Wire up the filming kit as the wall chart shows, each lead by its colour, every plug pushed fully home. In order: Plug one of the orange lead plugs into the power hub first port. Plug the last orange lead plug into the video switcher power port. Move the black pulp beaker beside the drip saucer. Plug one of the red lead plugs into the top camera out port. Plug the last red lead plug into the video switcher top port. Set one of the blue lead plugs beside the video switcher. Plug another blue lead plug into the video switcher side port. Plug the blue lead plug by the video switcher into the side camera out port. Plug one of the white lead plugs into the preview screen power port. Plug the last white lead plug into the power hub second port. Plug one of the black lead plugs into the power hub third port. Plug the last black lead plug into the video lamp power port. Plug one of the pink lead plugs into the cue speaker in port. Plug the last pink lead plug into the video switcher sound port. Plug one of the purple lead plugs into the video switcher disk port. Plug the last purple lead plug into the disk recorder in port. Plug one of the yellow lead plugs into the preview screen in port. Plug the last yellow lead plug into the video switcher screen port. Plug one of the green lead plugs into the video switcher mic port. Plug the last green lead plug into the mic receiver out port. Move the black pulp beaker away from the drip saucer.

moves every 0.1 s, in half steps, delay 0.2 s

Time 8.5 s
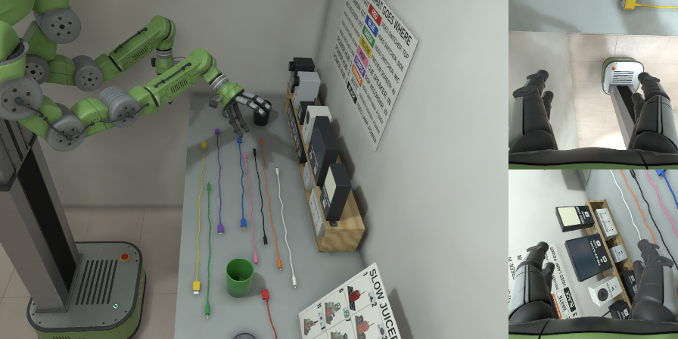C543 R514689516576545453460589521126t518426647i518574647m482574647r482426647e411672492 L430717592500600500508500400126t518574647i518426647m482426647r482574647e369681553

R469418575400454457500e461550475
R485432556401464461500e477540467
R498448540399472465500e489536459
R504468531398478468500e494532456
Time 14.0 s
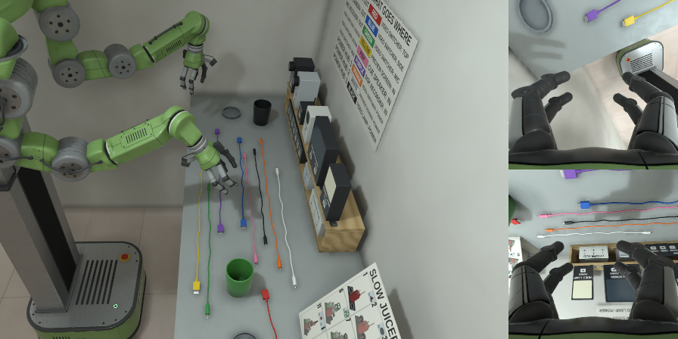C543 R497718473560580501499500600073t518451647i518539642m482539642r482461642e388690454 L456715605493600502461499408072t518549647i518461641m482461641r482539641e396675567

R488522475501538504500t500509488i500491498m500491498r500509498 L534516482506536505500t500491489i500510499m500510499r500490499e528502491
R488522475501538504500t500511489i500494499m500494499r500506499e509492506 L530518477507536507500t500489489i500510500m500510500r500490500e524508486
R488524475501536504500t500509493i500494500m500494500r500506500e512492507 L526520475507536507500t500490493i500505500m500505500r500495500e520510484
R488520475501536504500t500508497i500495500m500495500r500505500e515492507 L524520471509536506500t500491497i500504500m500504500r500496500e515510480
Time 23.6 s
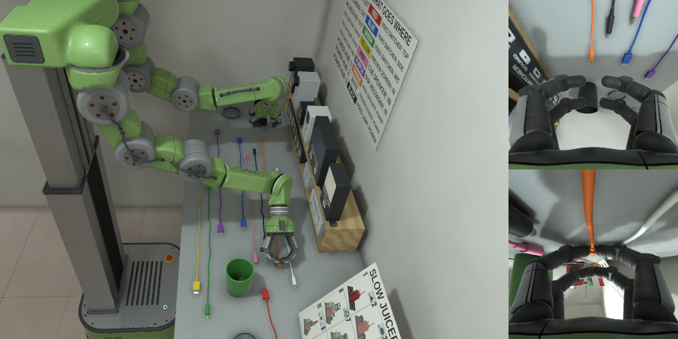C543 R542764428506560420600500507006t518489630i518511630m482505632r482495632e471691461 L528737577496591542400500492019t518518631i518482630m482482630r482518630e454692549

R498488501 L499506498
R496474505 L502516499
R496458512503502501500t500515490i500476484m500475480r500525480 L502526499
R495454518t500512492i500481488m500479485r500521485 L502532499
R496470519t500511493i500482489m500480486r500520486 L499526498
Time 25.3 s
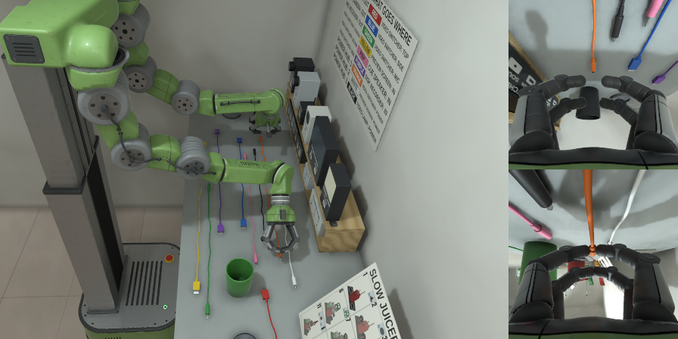C543 R541757432505561421600500507006t518489631i518511631m482505632r482495632e469690463 L529748580496585553400500492019t518518631i518482630m482482630r482518630e455695548

L496544527536500502500
L497546524534500501500
L495546518529502500500
L496540512522502500500t500496500i500502500m500502500r500498500
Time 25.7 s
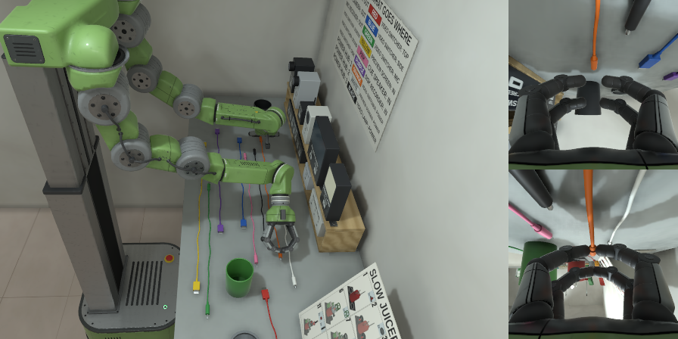C543 R541757432505561421600500507006t518489631i518511631m482505632r482495632e469690463 L529756586494571570400499491019t518518631i518482630m482482630r482518630e457697546

L497530507514502500500t500494500i500505500m500505500r500495500
L498520501
Lt500496500i500505500m500505500r500495500
Lt500497500i500505500m500505500r500495500
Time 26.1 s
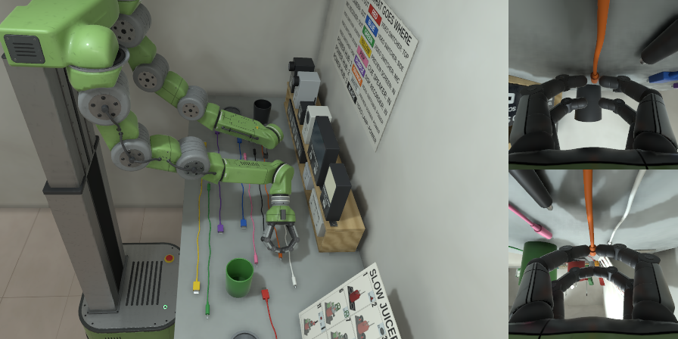C543 R541757432505561421600500507006t518489631i518511631m482505632r482495632e468690463 L529764589494560579400500492012t518513631i518485630m482485630r482515630e461698544

L496500501t500502500i500499500m500505500r500495500
Lm500505500r500495500
Lm500505500r500495500
Lt500499500i500501500m500500499r500500499
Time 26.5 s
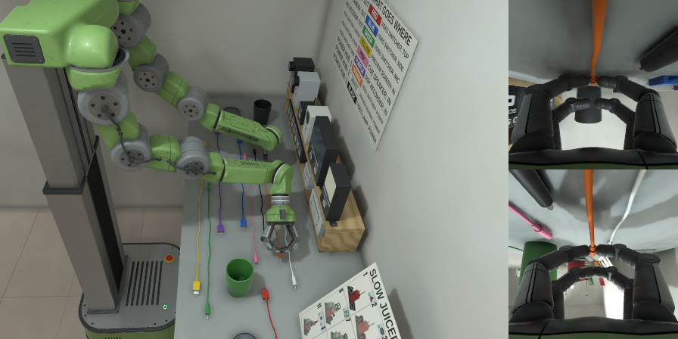C543 R541757432505561421600500506006t518489631i518511631m482505632r482495632e469690463 L529764589494561579400500493009t518513631i518487631m482491630r482509630e461698544

Lt500494497i500510496m500507495r500493495
Lt500487493i500518489m500516488r500484488
Lt500483489i500524483m500522483r500478483
Lt500488493i500518489m500517489r500483489
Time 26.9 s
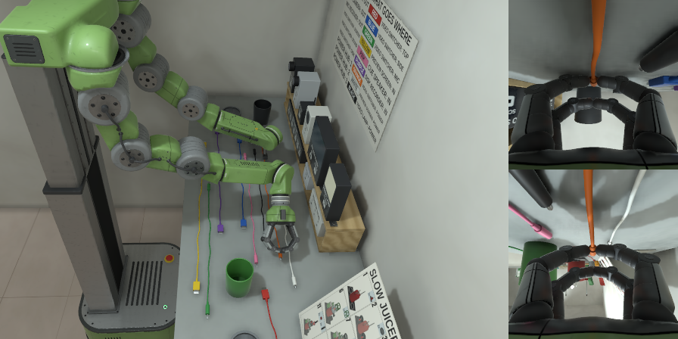C543 R541757432505561421600500506006t518489631i518511631m482505632r482495632e469690463 L529764589494561579400500493007t518512630i518489630m482494629r482506629e461698544

R498494504500498500500 Lt500492495i500513492m500512493r500488493
R498488508500494500500 Li500514492
R499476520497486499500 Li500512493m500511493r500489493
R496464534494478499500 Lt500491494i500515491m500513491r500487491
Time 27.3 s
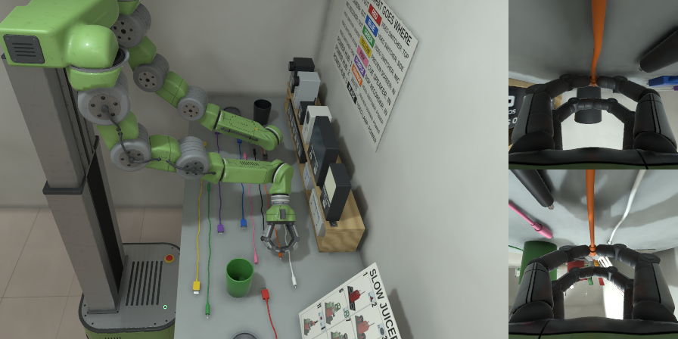C543 R541756433506561421600500508006t518489631i518511631m482505632r482495632e468690463 L529764589494561579400500493006t518511630i518489630m482494629r482506629e461698544

R498456550494470499500 Lt500489493i500517489m500515489r500485489
R499456559496466498500t500510494i500484491m500482488r500518488 Lm500515490r500485490
R499462566496464498500t500512493i500482489m500480486r500520486 Lt500494496i500511494m500509494r500491494
R499472573494464499500t500513491i500480486m500478483r500522483
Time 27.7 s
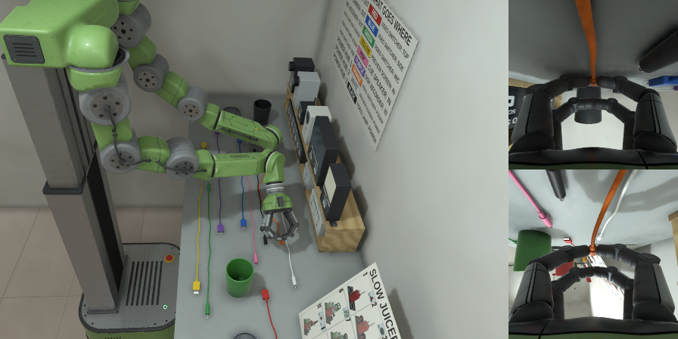C543 R542748441520559422597500525006t518489631i518511631m482505632r482495632e460691464 L529764589494561579400500492006t518511630i518488630m482494629r482506629e461698544

R499486580494462499500t500515490i500477484m500476481r500524481
R501500587496462498500t500516488i500475481m500474478r500526478
R501512587499464498500t500515490i500477484m500476481r500524481
R501516579500464500500t500516489i500475482m500474479r500526479
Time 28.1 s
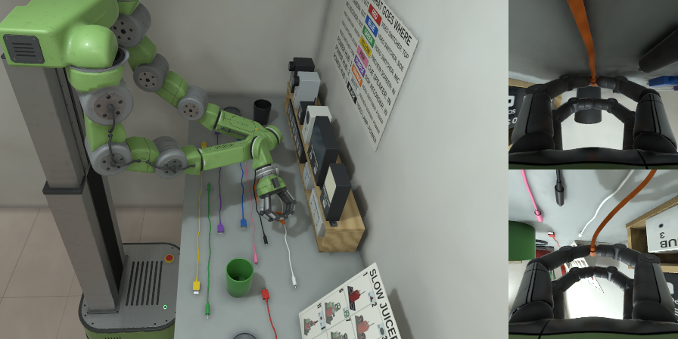C543 R543744458542556429586500551006t518489631i518511631m482505632r482495632e451693465 L529764589494561579400500492006t518511630i518489630m482494629r482506629e461698544

R500518568500462500500t501517487i500474480m500473477r500527477 L499494498
R502516557502462499500 L498484494
R502512545502462499500 L499470484497506499500
R502512535501462502500 L499456467494516499500
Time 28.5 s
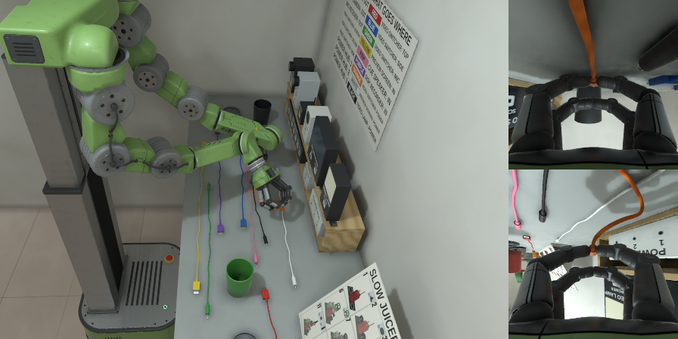C543 R544748476561556444567500574006t519489631i518511631m482505632r482495632e444696466 L529763588494561579400500493006t518511630i518489630m482494629r482506629e460698544

R501508526501462502500 L497450453493526500500t500492495i500512493m500511493r500489493
R502504518503462501500 L499452445493532500500t500491494i500515491m500513491r500487491
R503504512503462501500 L499458442494534502500t500489493i500517489m500515489r500485489
R504506509501462502500 L501464441494534502500t500488492i500519487m500518487r500483487
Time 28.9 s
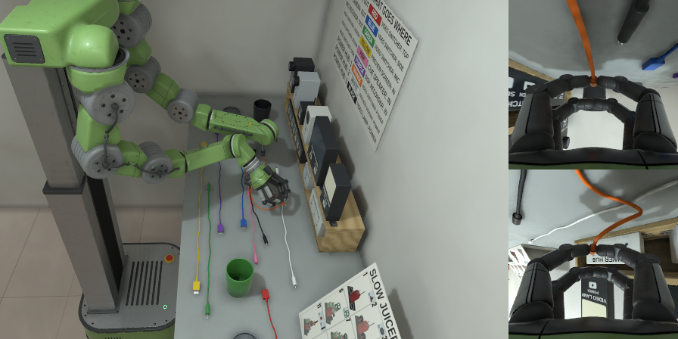C543 R545749482572557461548501588006t520489631i518511631m482505632r482495632e440697463 L530755581505564576400500507006t518511630i518489630m482494629r482506629e452700543

R506506508501462502500 L502470443494534502500t500486490i500521485m500520485r500480485
R510508508502462503500 L502472446492534503500t500485489i500523483m500522483r500478483
R517508508502462503500 L502474446493534505500t500486490i500522485m500520485r500480485
R526514509501462502500 L500474444495534503500t500487492i500520487m500518487r500482487
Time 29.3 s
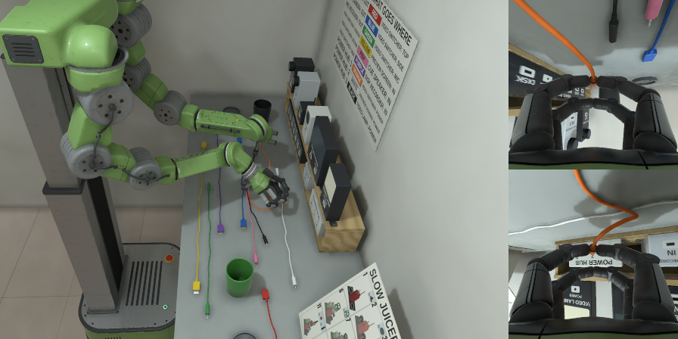C543 R547751485579559482522500598006t520489631i518511631m482505632r482495632e433698457 L531748568523568569405500532006t518511630i518489630m482494629r482506629e442702542

R534518508500466500500 L500476444495534503500t501489493i500518489m500516489r500484489
R546522507500476500500 L500478444493536505500t501493496i500512493m500511494r500489494
R545522506501486502500 L500478447493534505500i500511493m500509494r500491494
R534518504 L500480447493534505500
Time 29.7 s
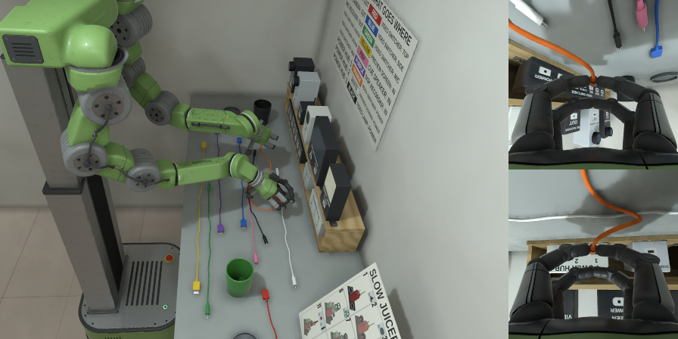C543 R553754488580560503497500600006t520489631i518511631m482505632r482495632e434698455 L531743556538572559416500555006t518511630i518489630m482494629r482506629e435703541

R517510500500498500500 L501482451495530503500
Rt498516489i501475482m500474479r500526479 L499484460497524502500i500511494
R497498499t498512492i501480487m500479485r500521485 L497488471497518502500
Rt499508495i501486492m500484490r500516490 L499492481498512501500
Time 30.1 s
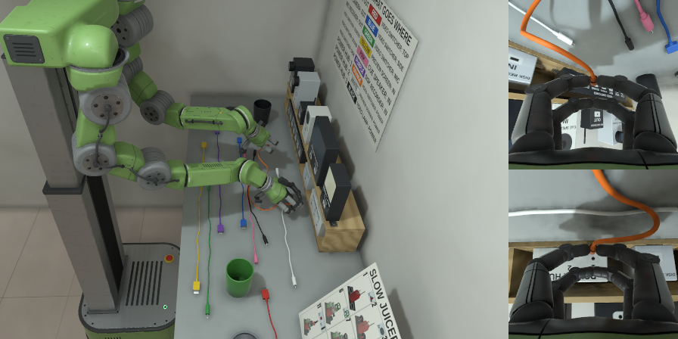C543 R560758489580560506492500600006t519489631i518511631m482505632r482495632e441698457 L532739544548575545433500574006t519511630i518489630m482494629r482506629e430703542

Ri501486492m500485490r500515490 L499496488498508501500
Ri501486492 L499498496
R500500500i501486492
Ri501486492
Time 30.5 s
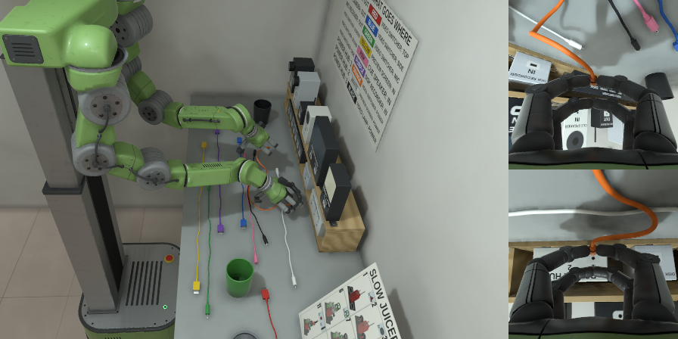C543 R560758489580560506492500600006t518489631i518511631m482505632r482495632e441698457 L532738541550576540438500578006t519511630i518489630m482494629r482506629e429703542

hold
hold
R503496501500498500500i501486492m500484490r500516490
R510492500i501486491
R520490501
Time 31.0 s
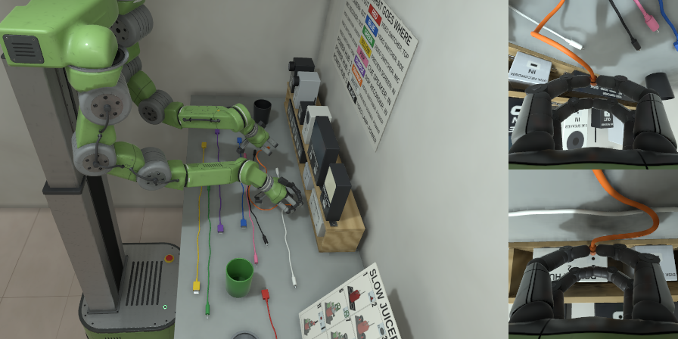C543 R560758489580560507492500600006t518489631i518511631m482505632r482495632e442697457 L532738541550576540438500578006t519511630i518489630m482494629r482506629e429703542

R524490500
R520494501
R513496501
hold
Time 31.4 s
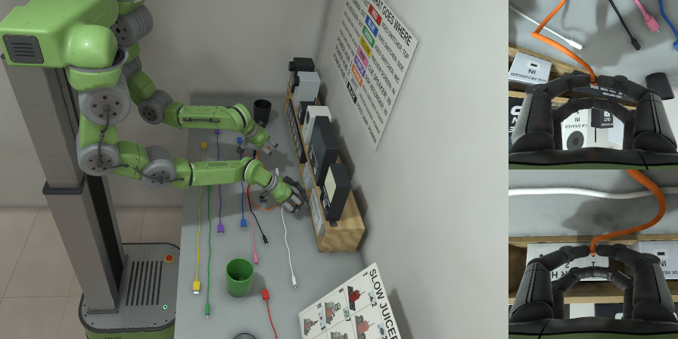C543 R565756489580560507491500600006t518489631i518511631m482505632r482495632e445696458 L532738541550576540438500578006t519511630i518489630m482494629r482506629e429703542

hold
hold
hold
R498498501
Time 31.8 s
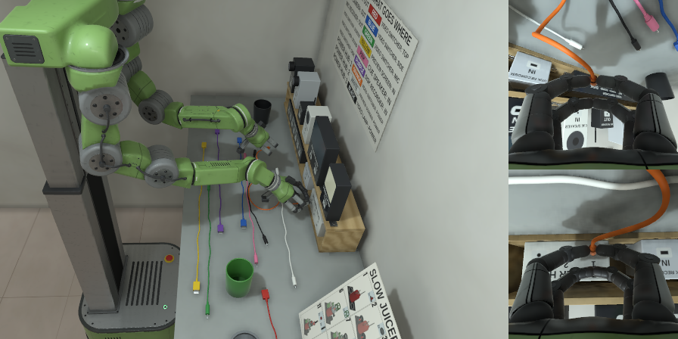C543 R566756489580560507491500600006t518489631i518511631m482505632r482495632e446696459 L532738541550576540438500578006t519511630i518489630m482494629r482506629e429703542

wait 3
R503498501
R507498500
R509498499
R507498500
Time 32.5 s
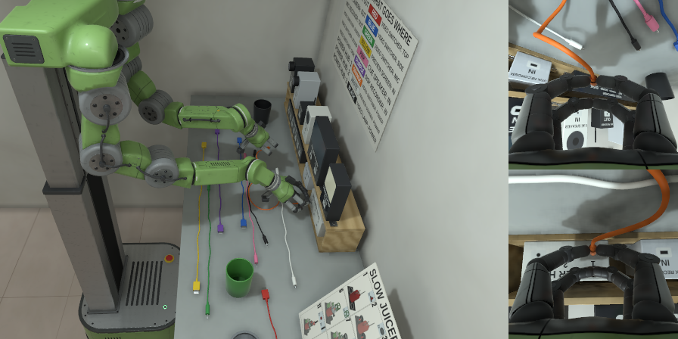C543 R566756489580560507491500600006t518489631i518511631m482505632r482495632e447696459 L532738541550576540437500578006t519511630i518489630m482494629r482506629e429703542

R507498500
R507498500501500497500
R504496499501500487500
R503494501502500474500t500510493i501483489m500481487r500519487
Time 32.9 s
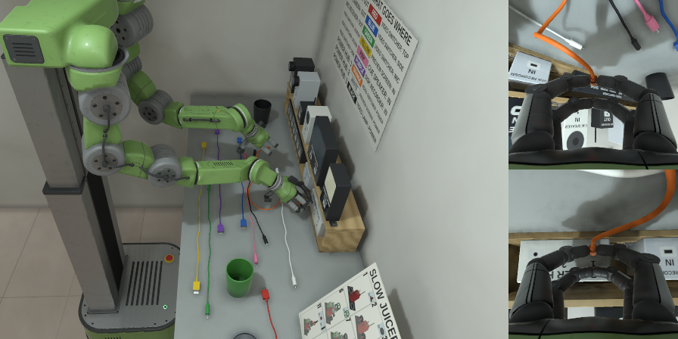C543 R568756489580560507491500600006t518489631i518511631m482505632r482495632e449696460 L532738541550576540438500578006t519511630i518489630m482494629r482506629e429703542

R500496500504500466500t500512492i501480487m500479484r500521484
R500494500505498468500t500514491i501478485m500477482r500523482
R503494501503498479500t500515489i501476482m500474479r500526479
R506492501t500514491i501478485m500477482r500523482
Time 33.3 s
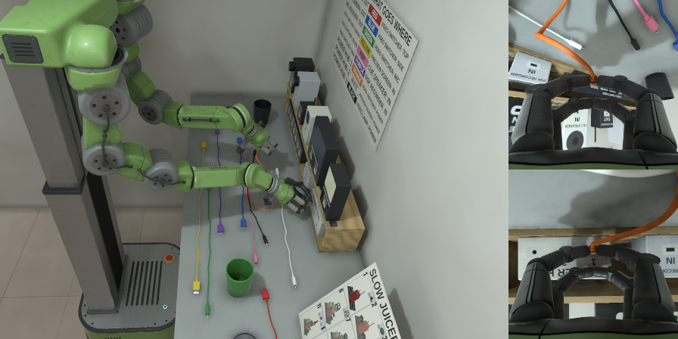C543 R568756489589545508491500600006t518489630i518511631m482505632r482495632e444703458 L532738541550576540438500578006t519511630i518489630m482494629r482506629e429703542

Rt501515489i500476482m500474479r500526479
Rt501517488i500474480m500472476r500528476
Ri500473479m500471475r500529475
hold
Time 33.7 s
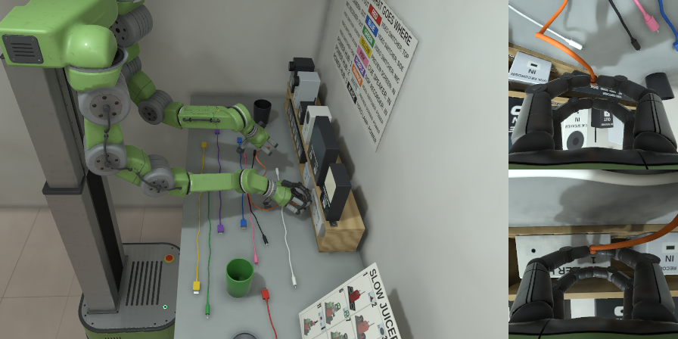C543 R569755489591540509491500600006t518489630i518511631m482505632r482495632e443705458 L532738541550576540438500578006t519511630i518489630m482494629r482506629e429703542

Rt500518487
hold
hold
R507496500
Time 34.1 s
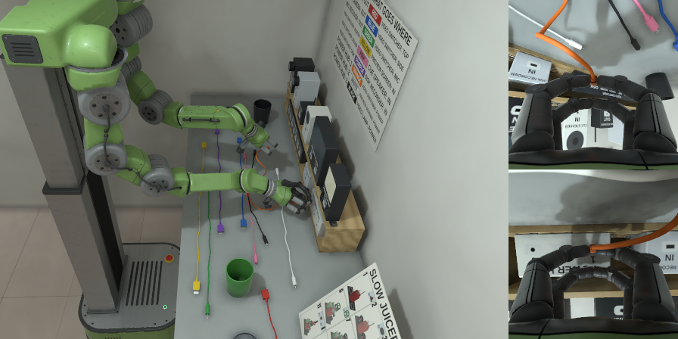C543 R569755489591540509491500600006t519489630i518511631m482505632r482495632e443705458 L532738541550576540438500578006t519511630i518489630m482494629r482506629e429703542

R510496500 Li501511493
R513496501 Li501511493
R513496501 Li501511493
R516494501 Li501511493
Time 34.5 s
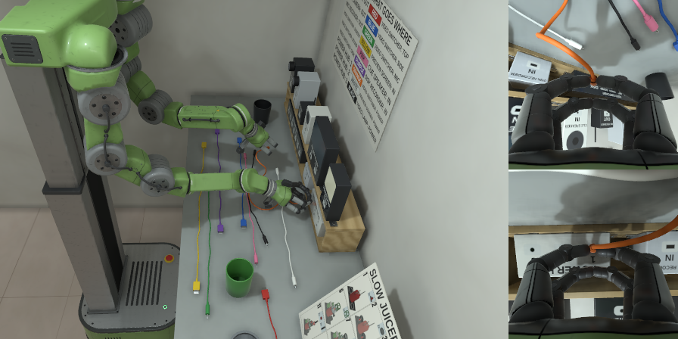C543 R569755489591540509491500600006t519489630i518512630m482505632r482495632e444704458 L532738541550576540438500578006t519511630i518489630m482494629r482506629e429703542

R517494500 Li501511493
R518494502 Li501511493
R517496500 Li501511494
R513494501 Li502511494
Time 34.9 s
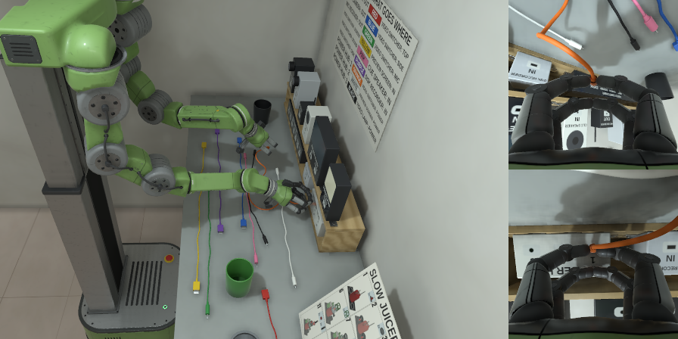C543 R570755489591540509491500600006t519489630i518511630m482505632r482495632e445704458 L532738541550576540438500578006t519511630i518489630m482494629r482506629e429703542

Li502511493
Li502511493
Li502511493
Li502511493
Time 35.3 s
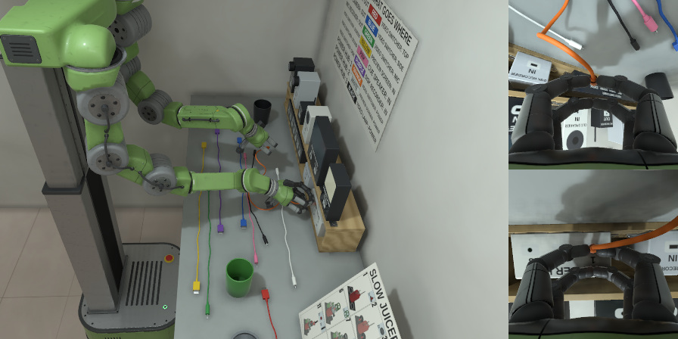C543 R570755489591541508491500600006t519489630i518512630m482505632r482495632e446704459 L532738541551576540438500578006t519511630i518489630m482494629r482506629e429703542

Li502511493
Rt499514491i500478486m500477482r500523482 Li502511493
R506494501t500505497i500491496m500491495r500509495 Li502511493
R500494500t500499500i500500501m500500501r500500501 Li502511493
R499496498t500499500i500501500m500501500r500499500 Li502511493
Rt500498500i500502500m500502500r500498500 Li502511493
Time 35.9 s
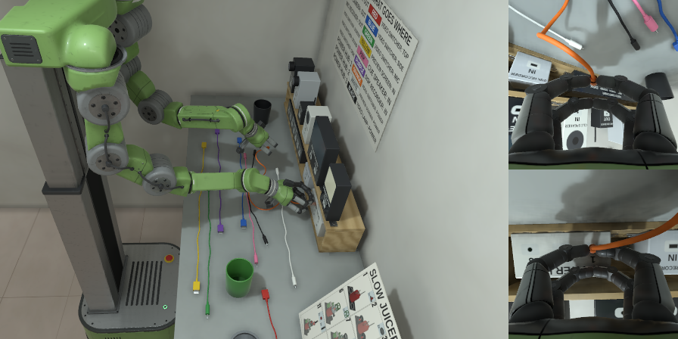C543 R570755489591540509491500600006t519489630i518511630m482505632r482495632e445704458 L532738541550576540437500578006t519511630i518489630m482494629r482506629e429703542

Rt500498500i500503500m500502499r500498499 Li502511493
R498498501t500497500i500503500m500502500r500497500 Li502511493
Rt500498500m500502500r500498500 Li502511493
Rt500501500i500499500m500503500r500497500 Li502511493
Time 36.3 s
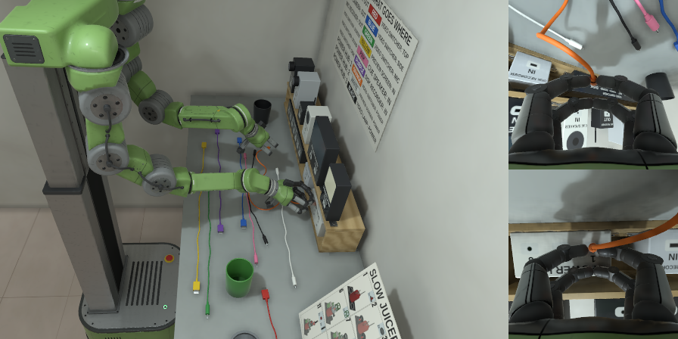C543 R570754489591540509491500600011t519486630i518514631m482508632r482492632e445704458 L532738541550576540437500578006t519511630i518489630m482494629r482506629e429703542

Rt500502500i500498500 Li502511493
Rt500502500 Li502511493
R496498498m500504499r500497499 Li502511493
R489492498m500503499r500497499 L502504499500504500500i502511493
R480484499 L507510495500510500500i502511493
R461472500499498506500 L515518494502518499500i502511493
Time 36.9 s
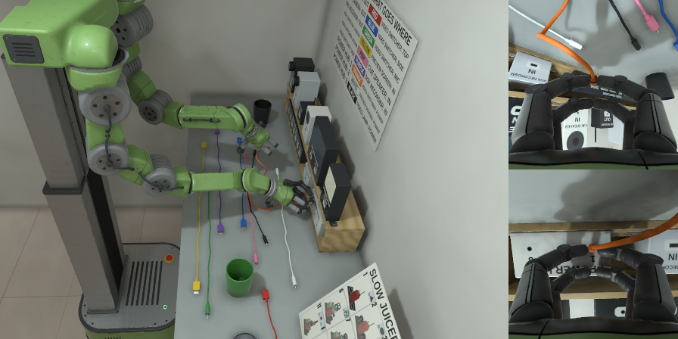C543 R570754489591540509491500600010t519487630i518513631m482511632r482489632e444704458 L532738541550576540438500578006t519511630i518489630m482494629r482506629e429703542

R448460499498496511500 L523528494501524497500i502511493
R441456499498494518500t499500501 L532536497501530497500t499492495i502512493m500511493r500489493
R442458501496492527500r500501500 L541542503501536497500t499491494i502515491m500513492r500487492
R455464504497490531500 L554546519501536494500t500489492i502517489m500515489r500485489
